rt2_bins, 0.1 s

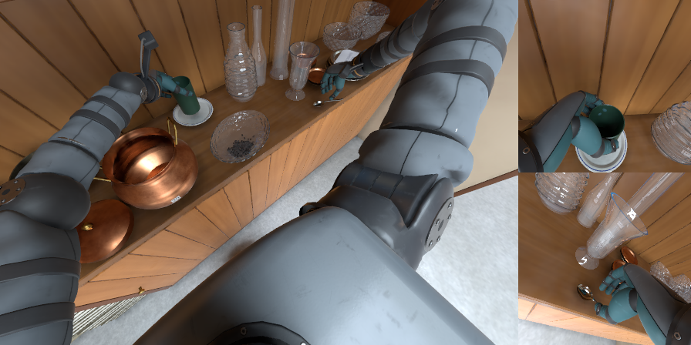R 382 -610 851, 3 -6 -100, 98 -17 4, 24, tips 15 28 124, 21 66 125, 4 67 125, -12 67 122, -27 69 109. L 649 -171 922, 11 -70 -71, -99 -15 0, 59, tips 16 -11 125, 21 -84 126, 4 -85 126, -12 -82 122, -28 -79 109. Camera 105 -45 1283, 37 -30 -88, -63 -77 0

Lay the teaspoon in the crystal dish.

0 128 127 121 128 128 126 201 128 130 128 128 128 128 128 128 128 128 127 128 128 127 128 128 128 122 128 128 128 137 127 131 129 128 126 128 129 127 128 128 127 128 128 128 128
